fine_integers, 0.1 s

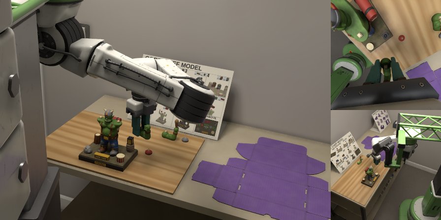R 571 -212 994, 1 -1 -100, 70 -72 1, 29. Base. Camera -626 -253 1651, 90 -3 -43, 0 -100 7
57073,-21173,99383,29047,11748,49,2913,0,0,0

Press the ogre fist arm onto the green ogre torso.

58067,-18851,101485,28272,13651,-51,2557,11,-16,0
